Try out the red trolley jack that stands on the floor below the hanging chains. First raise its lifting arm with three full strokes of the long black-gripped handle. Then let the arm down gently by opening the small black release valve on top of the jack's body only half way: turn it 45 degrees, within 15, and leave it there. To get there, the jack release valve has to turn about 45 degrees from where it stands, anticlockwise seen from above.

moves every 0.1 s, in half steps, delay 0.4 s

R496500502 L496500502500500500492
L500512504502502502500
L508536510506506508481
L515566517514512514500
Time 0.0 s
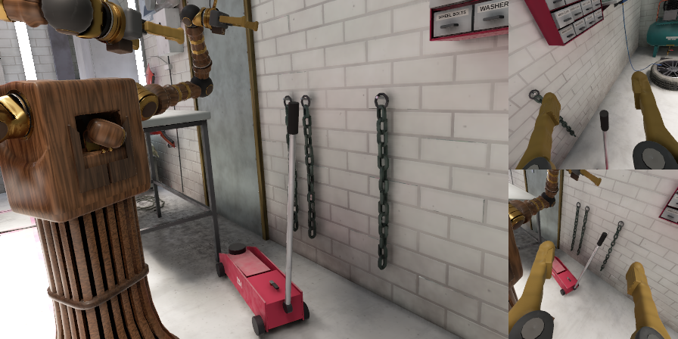C513 R453474456540514590591501459100e352456408 L502453571591524467466499406100e443497639

L521590523519518523487
L523600523523522527500
L523600521523524531489
L521594519525524531500
L519592517525524531490
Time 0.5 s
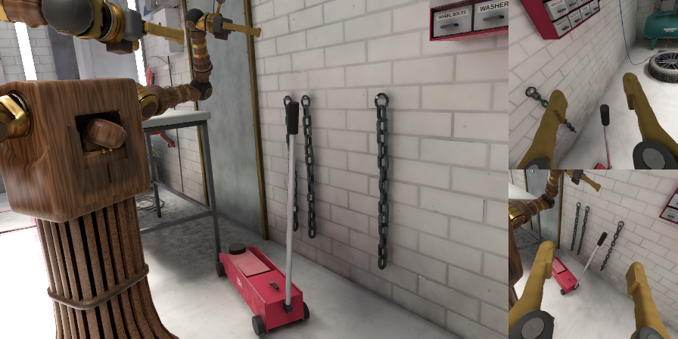C513 R453474456540514590591501459100e352456408 L504461573588531465462501407076e442500640

L517588517525524531500
L517588517525524531489
L520586515525524531500
L520586513525524531488
L522590511525524531500
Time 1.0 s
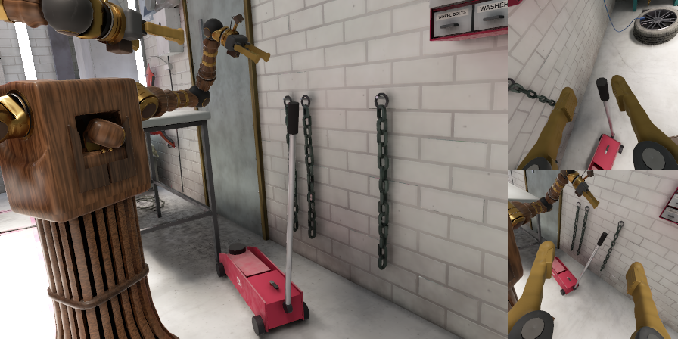C513 R453474456540514590591501459100e352456408 L510482577572555458446508416050e439507643

L524594509525524531484
L528602505525524529500
L532610501525522529500
L534608491519518523500
L535596483
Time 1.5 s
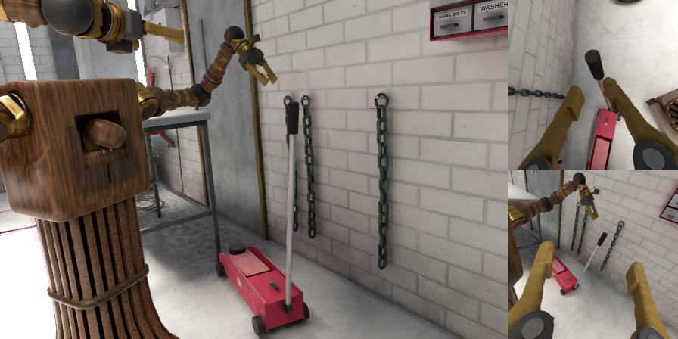C513 R453474456540514590591501459100e352456408 L515501579549577460430508429025e441507642

L531574475
L525552473
L515530478
R496498502
hold
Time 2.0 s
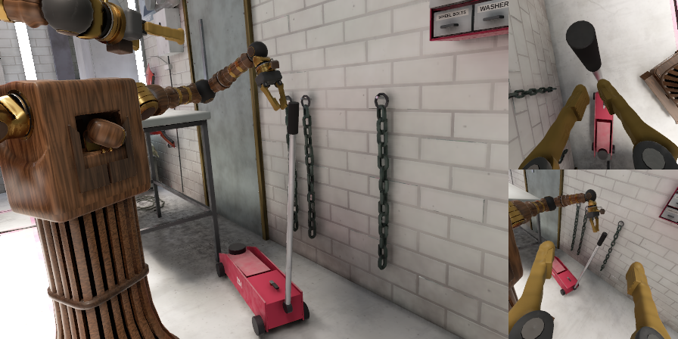C513 R453474456540514590591501459100e352456408 L522524577529590467420504441014e446503638

L496498500
hold
hold
hold
hold
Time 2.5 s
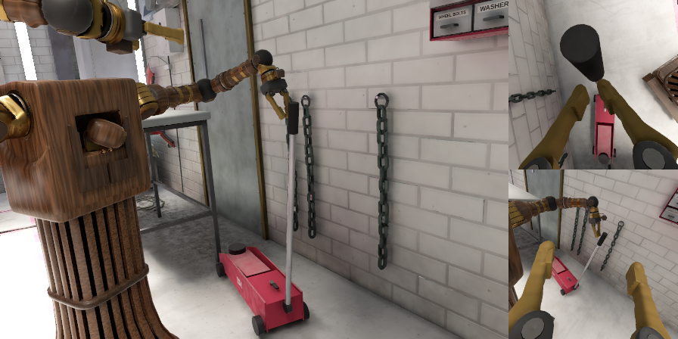C513 R453474456540514590591501459100e352456408 L525530574530589467420505440014e447502637

L494496502
hold
hold
hold
L496498502
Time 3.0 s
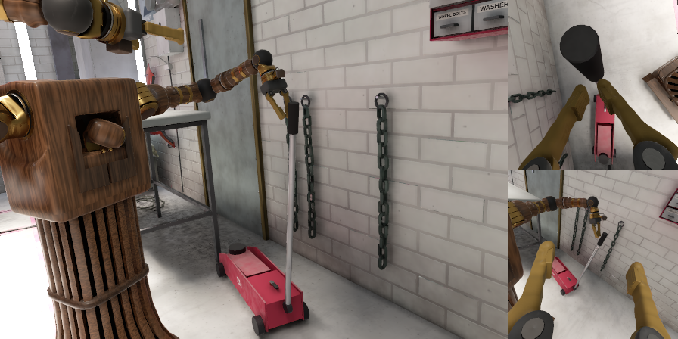C513 R453474456540514590591501459100e352456408 L525530574530589466420505440014e447502637

hold
L496498500
L500500490502500500500
L507502474504500502500
L516506457502500500500
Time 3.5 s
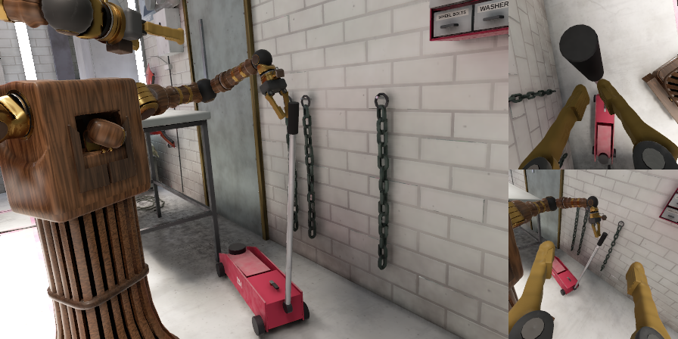C513 R453474456540514590591501459100e352456408 L525529574530589466420505440014e447502637

L522510439498502498500
L531516417494502492500
L542524391492502488500
L550532372490504486500e575468417
R500500498 L553538366488504486500e579474405
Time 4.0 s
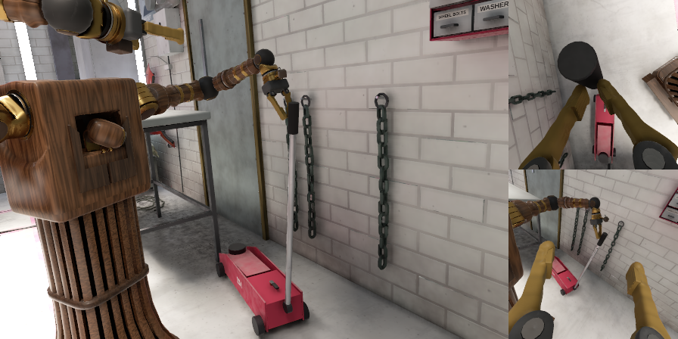C513 R453474456540514590591501459100e352456408 L527530570530590468420505440014e450500635

L553544364488506486500e580484397
L553548362488506486500
L553552364488506486500
R498500498 L551556366488506486500
L551562368488506486500
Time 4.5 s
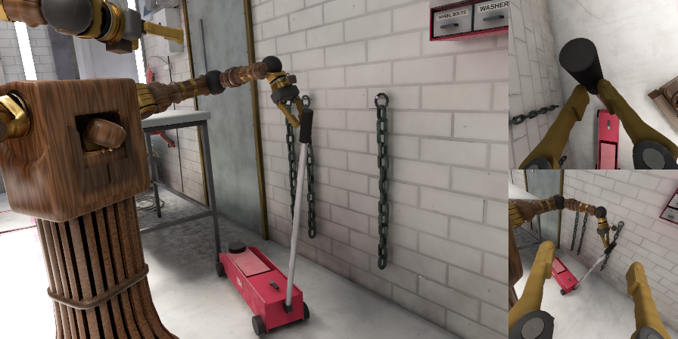C513 R452473456540514590591501459100e352456408 L536536548536585463420508440014e459495625

L549566368488506486500
L548570370488508486500
L544574371488508488500
L544578373488508488500
L542582375488508488500
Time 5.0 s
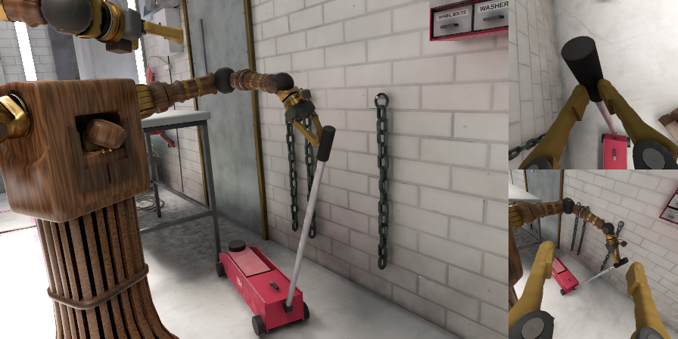C513 R452473456540514590591501459100e352456408 L546547522544578456420512442014e471494607

L540586377488508488500
L536588381488510488500
L527578399492508490500
L517562423
L504538450498504496500
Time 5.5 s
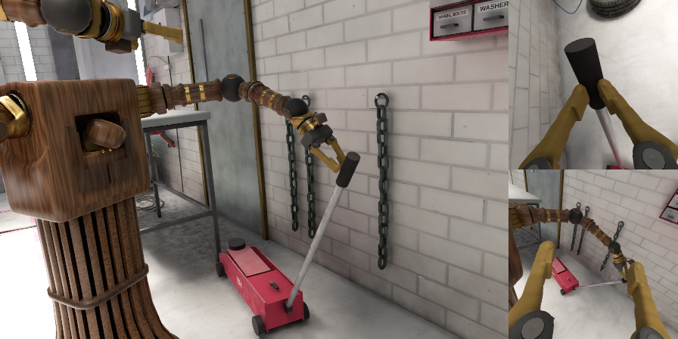C513 R452473456541514590591501459100e352456408 L556562497549570448419515444015e478501585

L495522472
hold
hold
hold
L482492501502500502500
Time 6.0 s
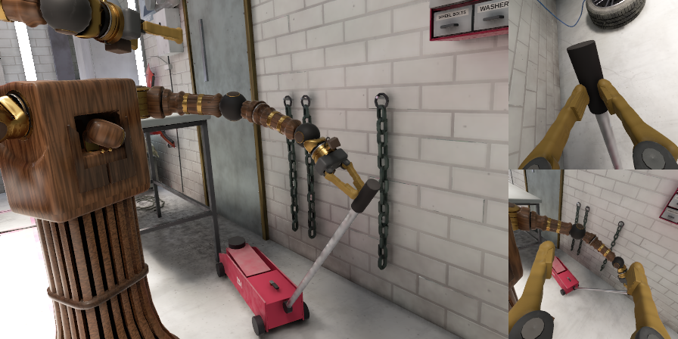C513 R452473456540514590591501459100e352456408 L562574482550565443418516446015e479515564

L473476521504500504500
L462452549508498506500
L456438571510496510500
L451430584512496512500
L451428590512496512500
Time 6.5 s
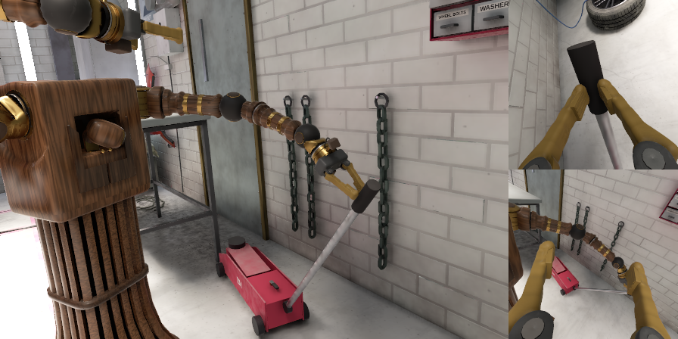C513 R452473456540514590591501459100e352456408 L562573483551564442418516446015e479516564

L451432594512498512500
L453434596512498514500
L453436598512498514500
L453440600512498514500
L450442604512498514500
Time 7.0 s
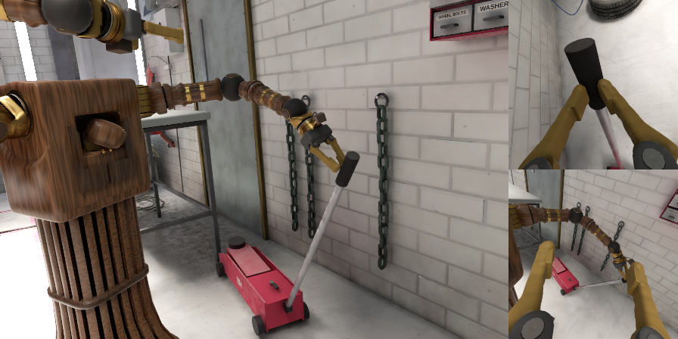C513 R452473456540514590591501459100e352456408 L554558503548571449419514443015e478500586

L450444608510498514500
L448448610510498514500
L448450612510498514500
L448454614510498514500
L448458616510500514500
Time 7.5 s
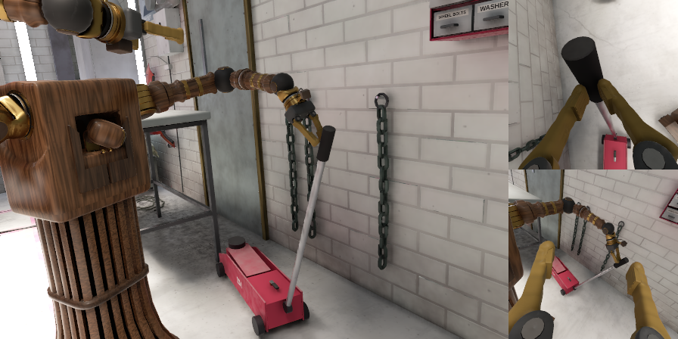C513 R453473456540514591591501459100e352456408 L544544527542580457419511442015e470493608

L448462616510500512500
L448466612510500512500
L457474597508500510500
L468484569506500508500
L489494518502502502500
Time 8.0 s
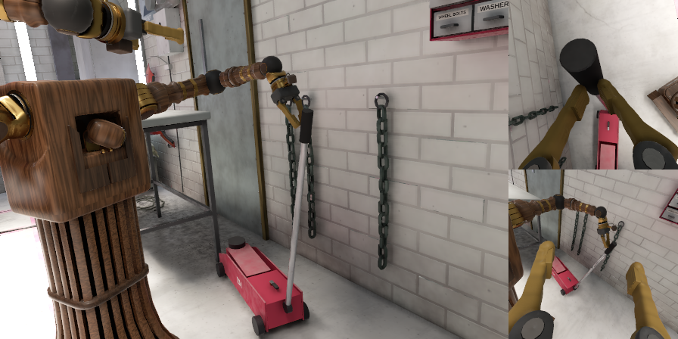C513 R453473456540514591591501459100e352456408 L534534553535586463420507441015e459494625

L509506466498502498500
L531516417494502494500
L542526387492502490500
L548534372490504488500e577466413
L551540366490506486500e577474405
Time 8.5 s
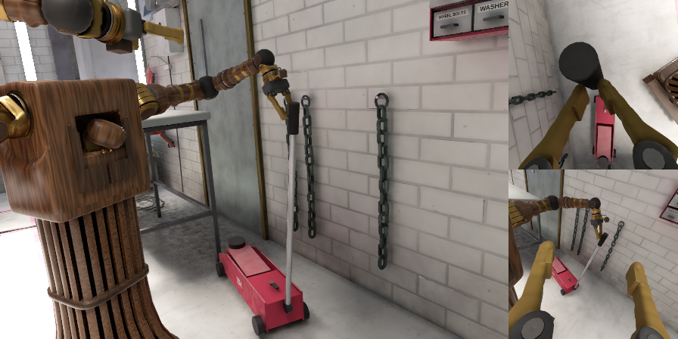C513 R453473456540514590591501459100e352456408 L527530569530590468420505440015e450500634

L551544364488506486500e578486399
L551550364488506486500
L551554364486506486500
L551558366488506486500
L549562368488506486500
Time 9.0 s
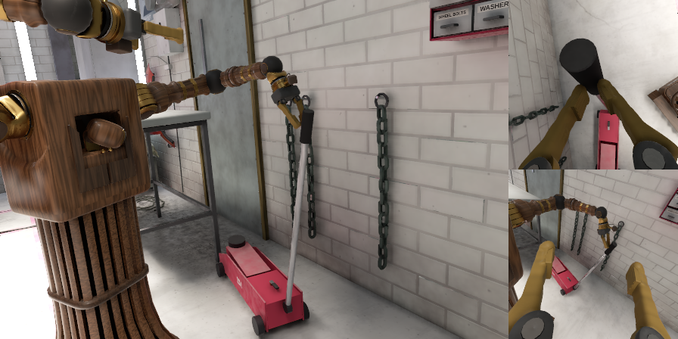C513 R452473456540514590591501459100e352456408 L536536547536585463420508441015e459494625

L547568368488508486500
L545572369488508488500
L543576369488508488500
L540582371488508488500
L538586373488508488500
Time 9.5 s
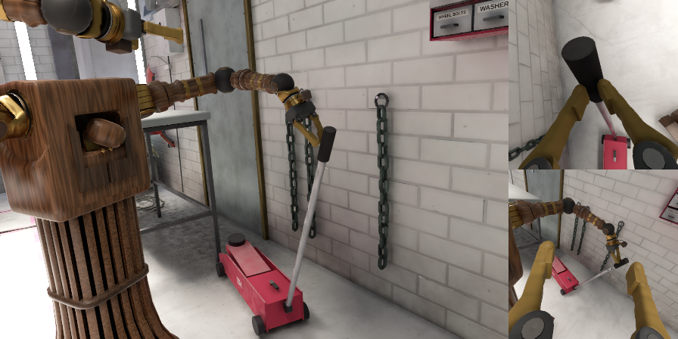C513 R452473456540514590591501459100e352455408 L547547521544578456420512442015e471493607

L536590375488510488500
L532588381490510488500
L523578401
L511558426496506494500
L495524468500504498500
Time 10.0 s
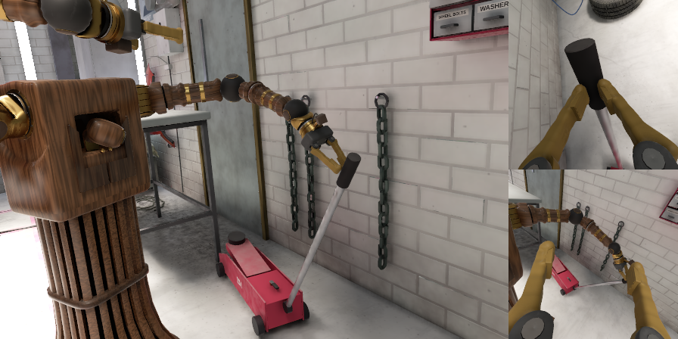C513 R452473456540514590591501459100e352455408 L556562497549569447419515443015e479501584

L480490505502502502500
L466458545506500506500
L456438571508496510500
L451430586512496512500
L451428592512496514500
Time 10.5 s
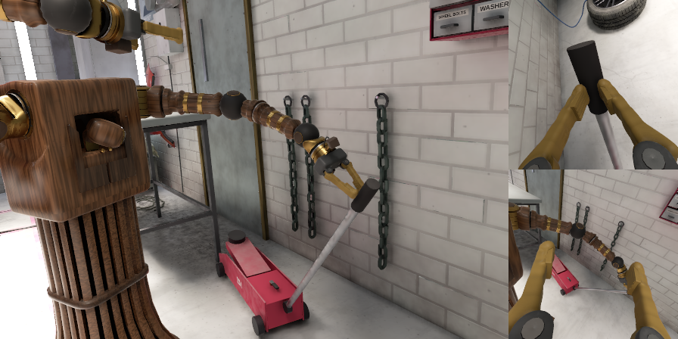C513 R452473456540514590591501459100e352455408 L562573483551564443418517446015e479514565

L451432594514496514500
R500500498 L453434596512498514500
L453438598512498514500
L452440602510498514500
L450442606512498514500
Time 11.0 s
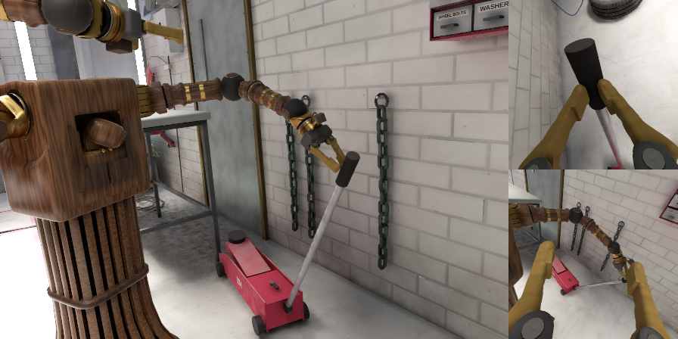C513 R452473456540514590591501459100e352455408 L554558502548571449419514443015e478500586

L450444608512498514500
L450448610512498514500
L448452612510498514500
L448454616510498514500
L446458618510500514500
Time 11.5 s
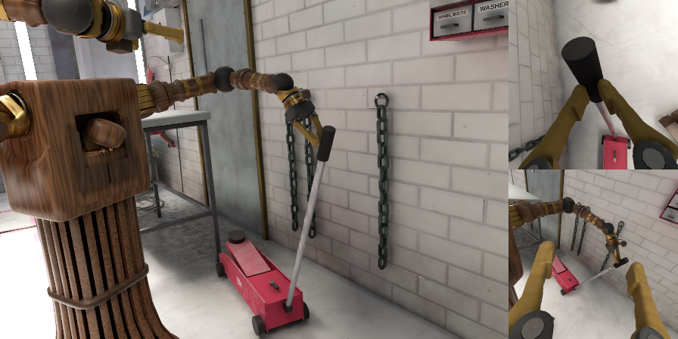C513 R453473456540514590591501459100e352455408 L544544527542579457419511442015e470493608

L448462618510500514500
L450466612510500512500
L457474597508500510500
L468484569506500508500
L489494518502500504500
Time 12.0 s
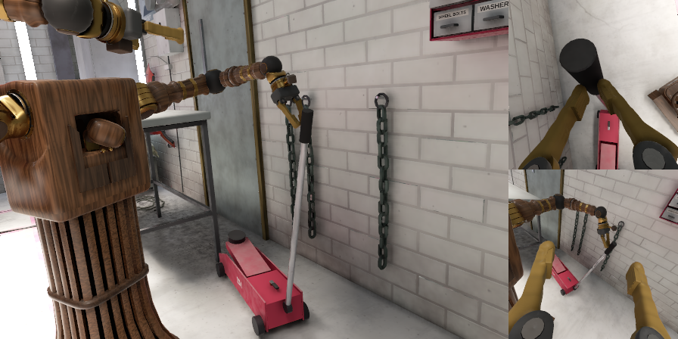C513 R453473456540514591591501459100e352455408 L534534553535586464420508441015e459494625

L509506466498502498500
L529516419494502492500
L542526389492504490500
L548534374490504488500e575468415
L551540366488504486500
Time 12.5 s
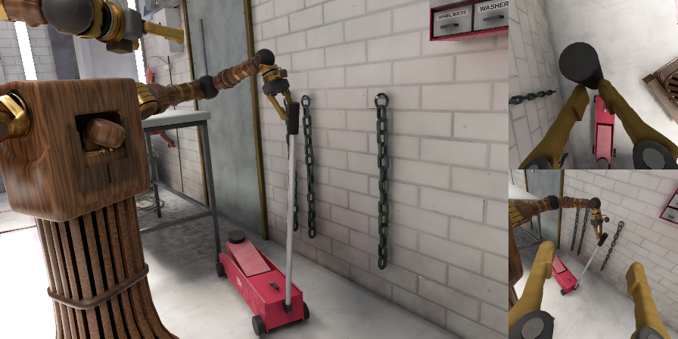C513 R453473456540514590591501459100e352455408 L527530569530590468420505440014e450499634

L551544366488506486500
L551548366488506486500
L551554366488506486500
L549558366488506486500
L549562368488506486500
